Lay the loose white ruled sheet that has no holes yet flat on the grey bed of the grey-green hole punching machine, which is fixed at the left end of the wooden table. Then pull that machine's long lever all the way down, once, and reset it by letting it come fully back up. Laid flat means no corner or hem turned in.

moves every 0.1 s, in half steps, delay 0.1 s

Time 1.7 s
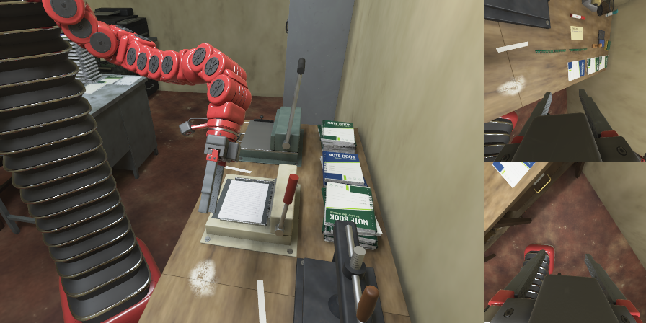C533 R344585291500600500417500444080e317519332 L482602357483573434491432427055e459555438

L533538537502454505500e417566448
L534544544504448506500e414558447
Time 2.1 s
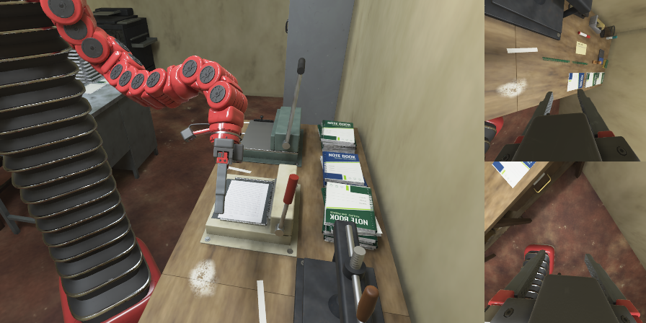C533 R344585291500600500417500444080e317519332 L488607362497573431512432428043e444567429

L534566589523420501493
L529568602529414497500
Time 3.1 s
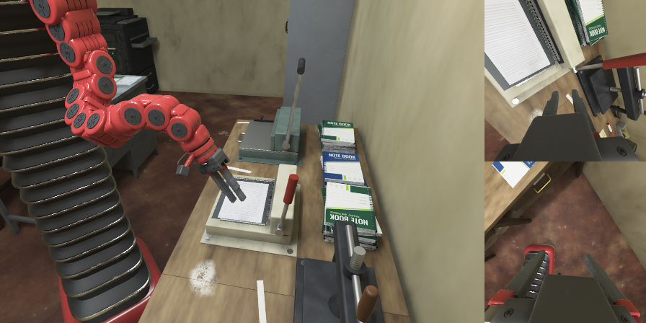C533 R344585291500600500417500444080e317519332 L496631401555583487572446457026e410586417

L500550659513428445500
L497552654508438443500
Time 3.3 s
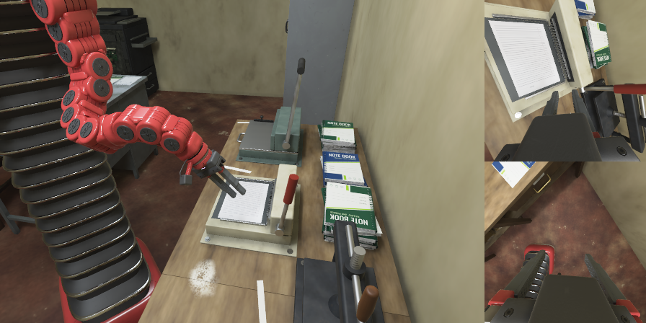C533 R344585291500600500417500444080e317519332 L496636413564577505574440470026e404593420

L503556628505454450500
L513570591501472466500
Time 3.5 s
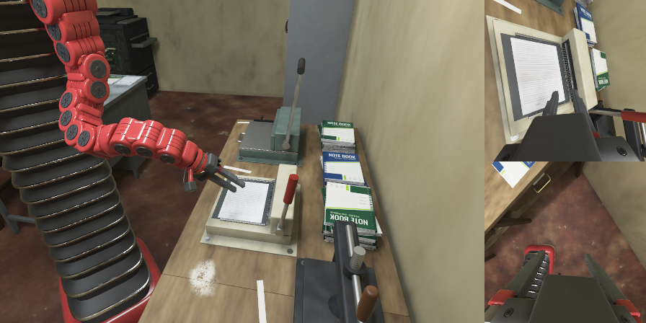C533 R344585291500600500417500444080e317519332 L495641429573564523568428483026e396604428

L524574554
L526572532
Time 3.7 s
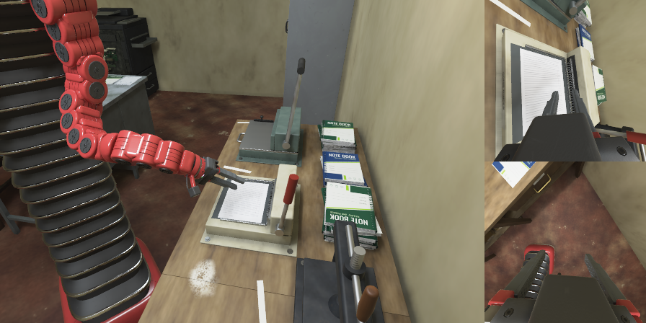C533 R344585291500600500417500444080e317519332 L496646435577557529562422487026e396609432

L521558517
L513534511
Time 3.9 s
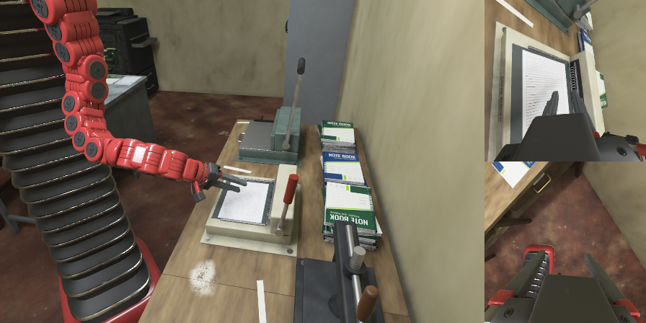C533 R344585291500600500417500444080e317519332 L498651437578555529560421488026e397611433

hold
hold
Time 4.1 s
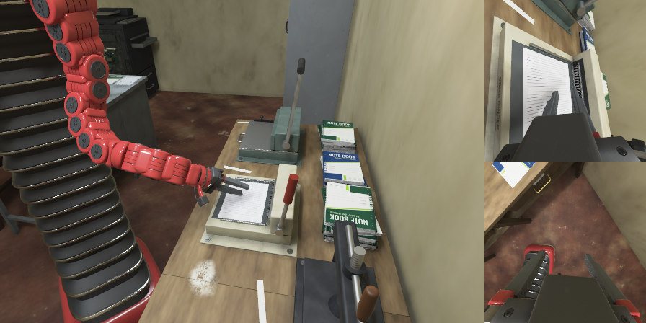C533 R344585291500600500417500444080e317519332 L499655438578555530560421488026e399613435

hold
hold
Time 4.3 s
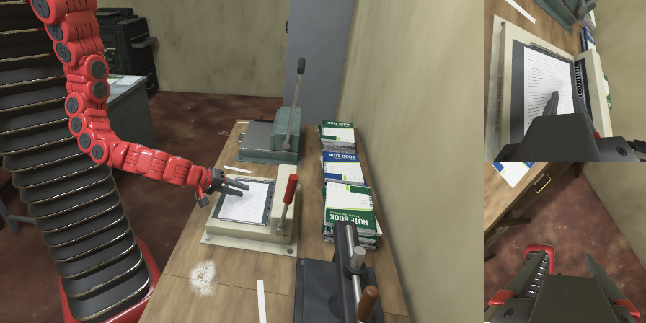C533 R344585291500600500417500444080e317519332 L499655438578555529560421488026e399613435

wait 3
L501496503
hold
L501496503
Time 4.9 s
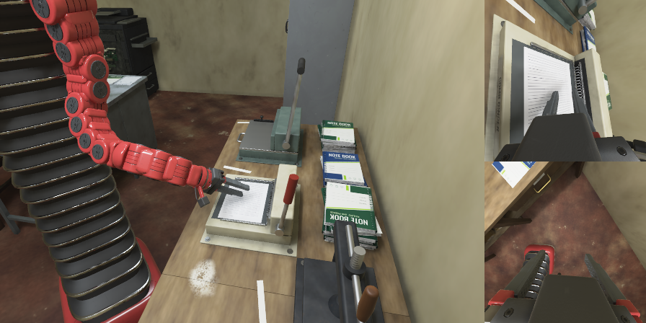C533 R344585291500600500417500444080e317519332 L500655438578555529560421488026e399613435

hold
hold
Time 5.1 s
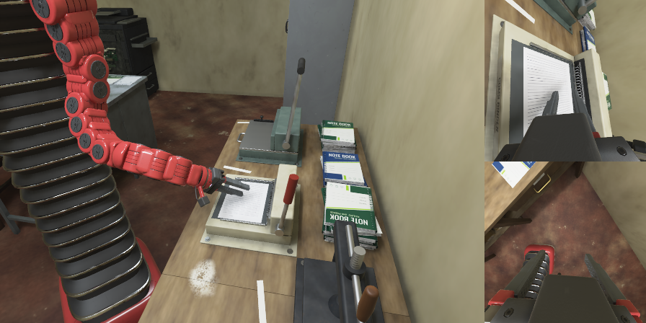C533 R344585291500600500417500444080e317519332 L500655438578555529560421488026e399613435

L499500502
L499504502
L499510502
L499512502
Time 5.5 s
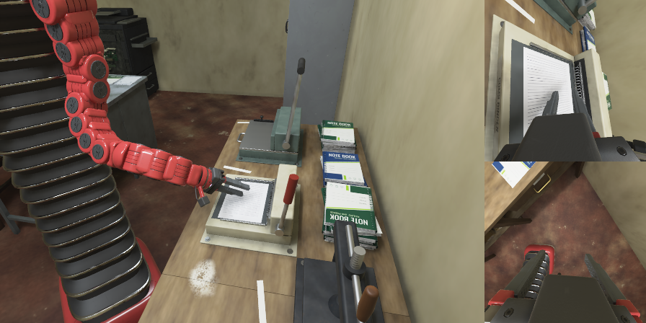C533 R344585291500600500417500444080e317519332 L500655438578555529560421488026e399613435

L501514503
L501514503
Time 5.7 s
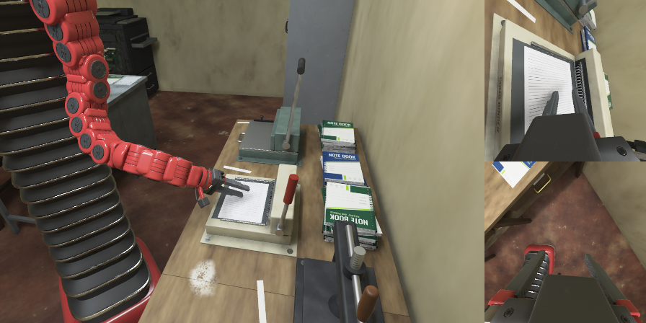C533 R344585291500600500417500444080e317519332 L500656438578555529560421488026e399613435

L501514503
L499514502
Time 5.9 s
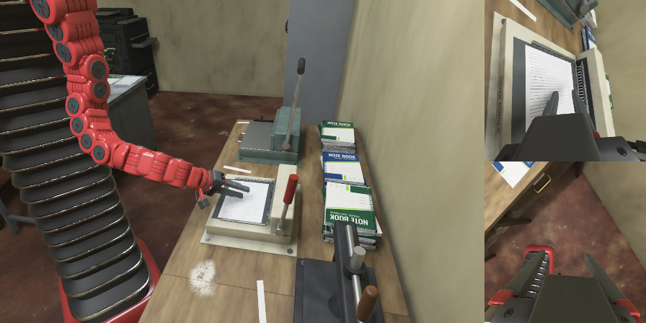C533 R344585291500600500417500444080e317519332 L500657438578555529560421488026e400614436

L499498502
hold
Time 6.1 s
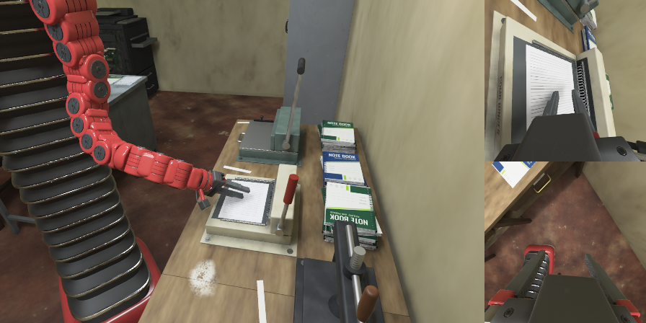C533 R344585291500600500417500444080e317519332 L500658438578555529560421488024e400614436

hold
hold
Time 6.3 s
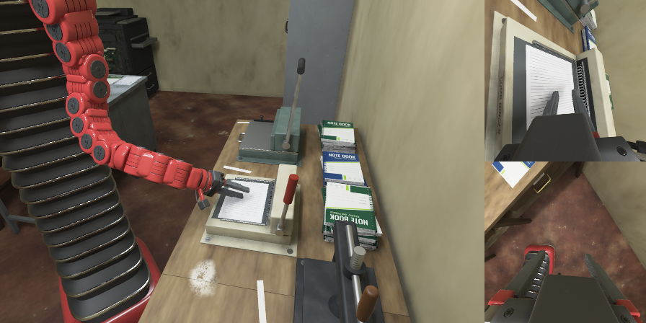C533 R344585291500600500417500444080e317519332 L500658438578555529560421488026e400614436

hold
hold
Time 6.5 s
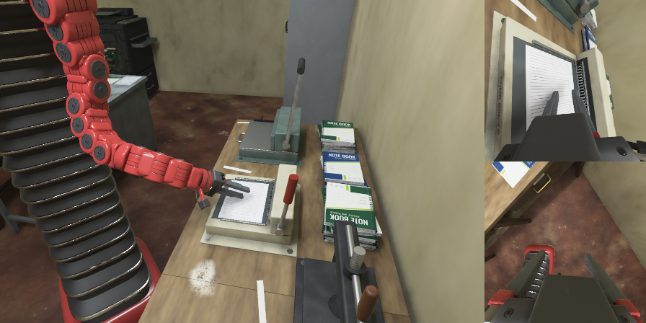C533 R344585291500600500417500444080e317519332 L500658438578555529560421488026e400614436

L499500502
L497502501
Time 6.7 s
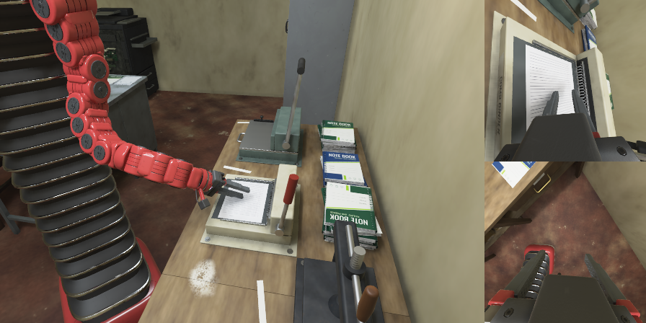C533 R344585291500600500417500444080e317519332 L500658438578555529560421488026e400614436

L493502502
L486502503
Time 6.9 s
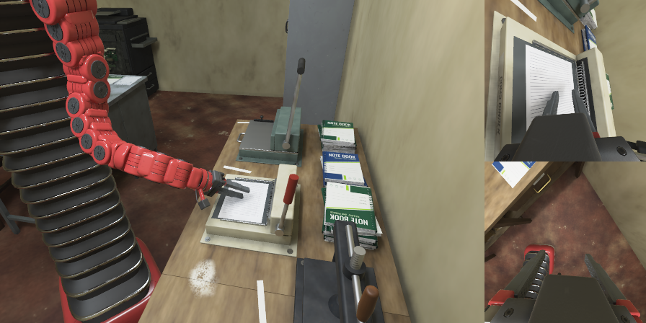C533 R344585291500600500417500444080e317519332 L500658438578555529560421488026e400614436

L472502506
L460502510
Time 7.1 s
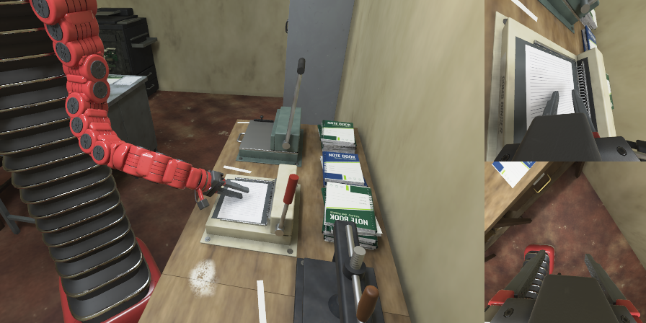C533 R344585291500600500417500444080e317519332 L499658438578555529560421488025e399614436

L443502514
L433502517
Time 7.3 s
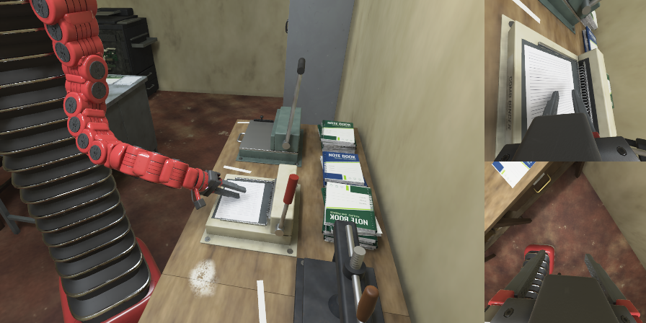C533 R344585291500600500417500444080e317519332 L496658439578555529560421488025e397614436

L431502516
L438502516
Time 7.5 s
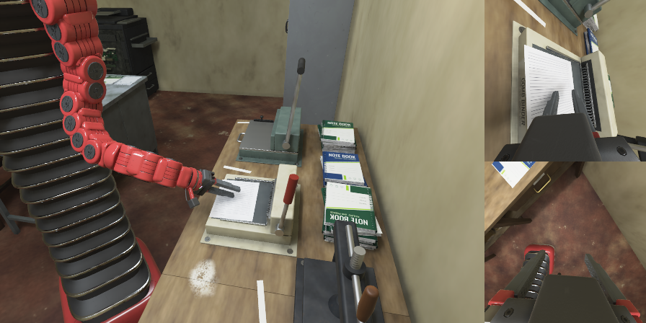C533 R344585291500600500417500444080e317519332 L491658440578555529560421488025e392614437

L450502512
L463502511
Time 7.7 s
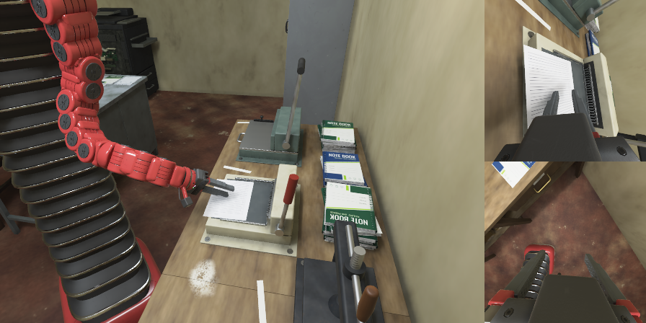C533 R344585291500600500417500444080e317519332 L486658441578555529560421488025e387614439

hold
hold
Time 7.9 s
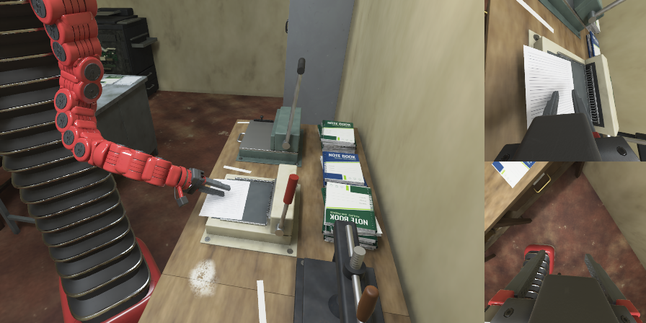C533 R344585291500600500417500444080e317519332 L483658441578555529560421488025e384614439

hold
L497502503
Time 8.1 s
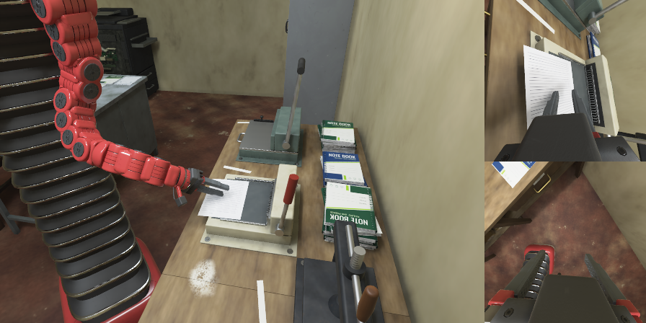C533 R344585291500600500417500444080e317519332 L483658442578555529560421488025e383614440

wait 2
L494494504501496503500
L490486505501494503500
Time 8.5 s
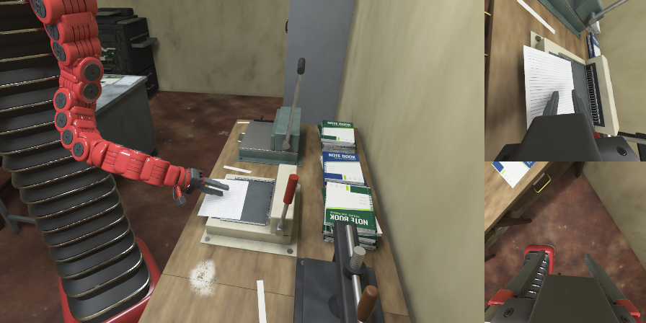C533 R344585291500600500417500444080e317519332 L482658442578555529560421488026e383614440

L471482508501492503500
L451484511
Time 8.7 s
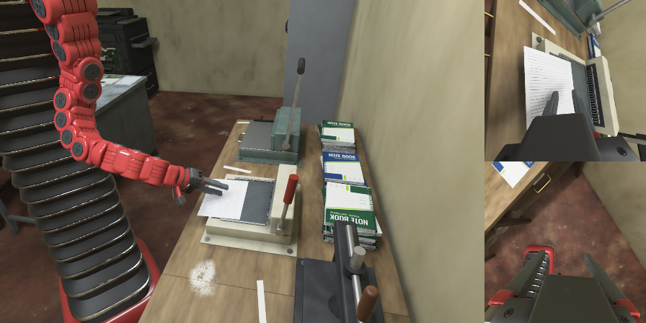C533 R344585291500600500417500444080e317519332 L482657442577555530561421489026e383614439

L432490514
L422496517
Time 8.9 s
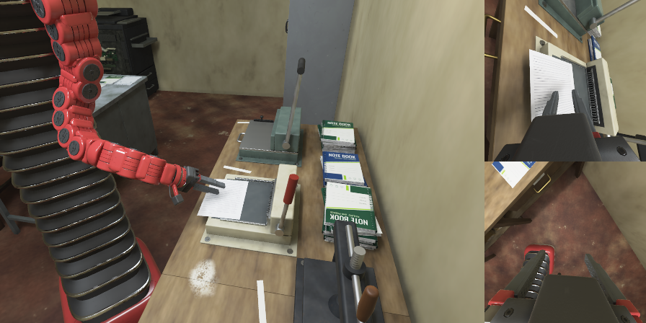C533 R344585291500600500417500444080e317519332 L477655442576556532561422490026e378612440

L421500516
L426508514e436490520
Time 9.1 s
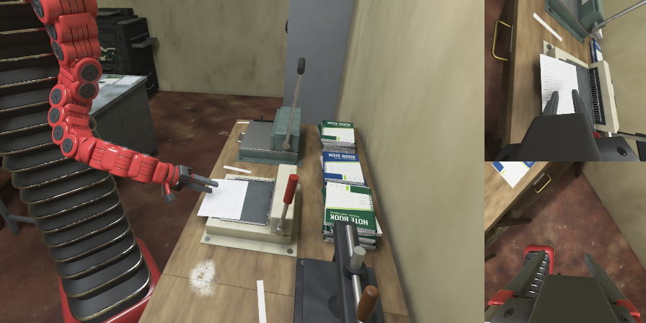C533 R344585291500600500417500444080e317519332 L470655444576556532561422490026e373612442

L447524509
L474540505
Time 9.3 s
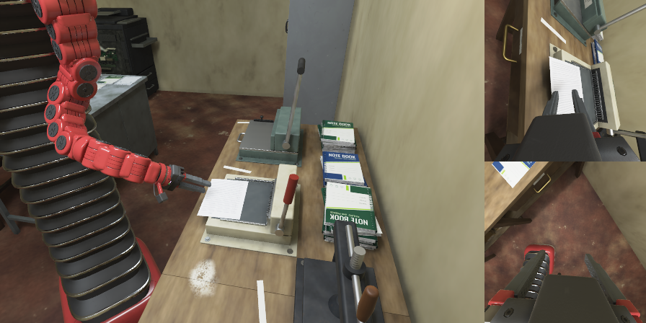C533 R344585291500600500417500444080e317519332 L466656444576556532561422490026e370611443

L505544498
L527540496
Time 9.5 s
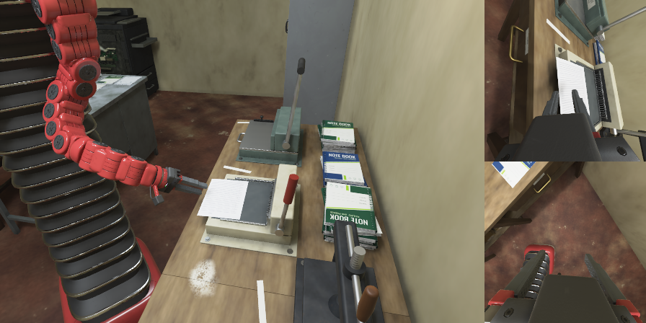C533 R344585291500600500417500444080e317519332 L464660444577556532561421490026e368612444

L536532495
L536522497
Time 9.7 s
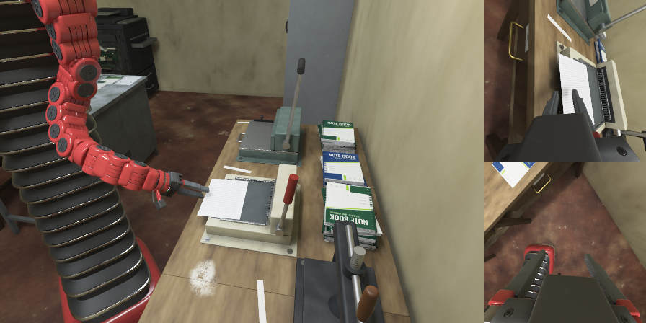C533 R344585291500600500417500444080e317519332 L466662444577555533561421490026e369614444

L528510500
L522496500
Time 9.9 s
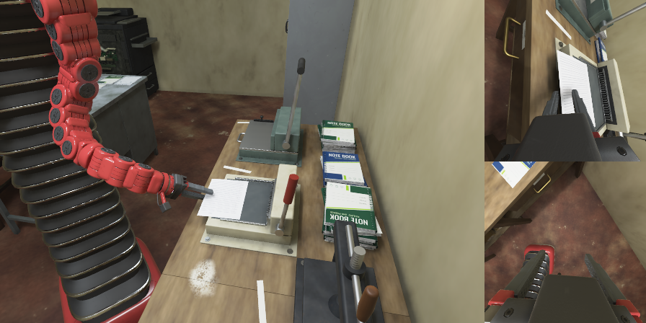C533 R344585291500600500417500444080e317519332 L469664443577555533561421490026e373615443

L520484499
L520476499
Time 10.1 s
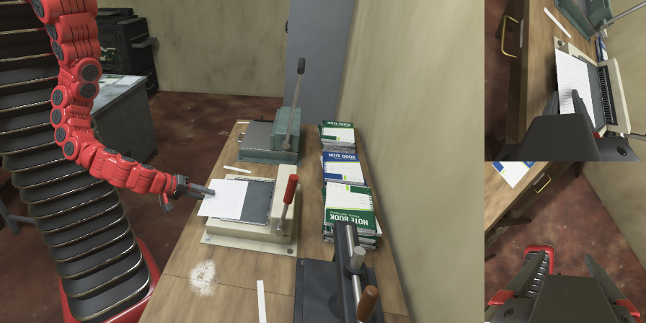C533 R344585291500600500417500444080e317519332 L471664443576556533561422490026e374615443

L520472497
L522472498500500500474
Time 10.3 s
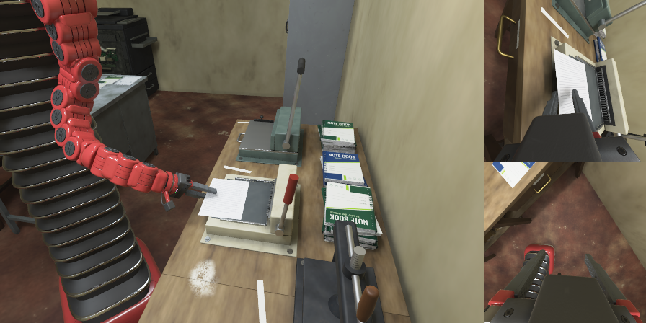C533 R344585291500600500417500444080e317519332 L472662443576556532561422490026e375615442

L520474499
L517478500
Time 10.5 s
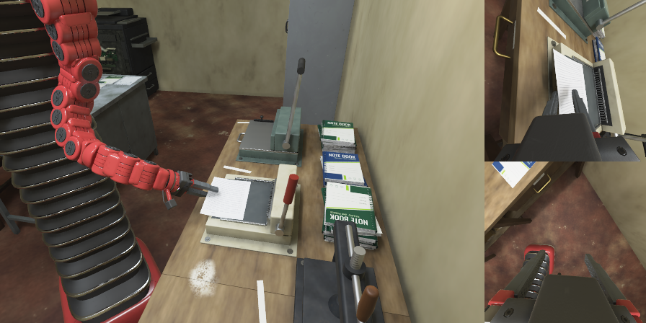C533 R344585291500600500417500444080e317519332 L474660443576556533561422490019e377614441

L513480501
L511482500
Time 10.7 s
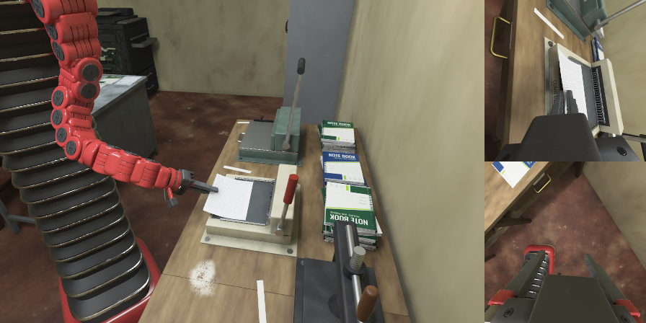C533 R344585291500600500417500444080e317519332 L475659443576556533561422490002e377614441

L506480500
L506476502
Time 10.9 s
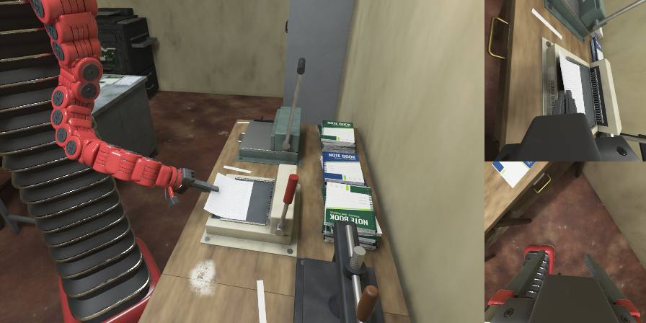C533 R344585291500600500417500444080e317519332 L476657442576556533561422490002e378613440

L506462500
L511446500
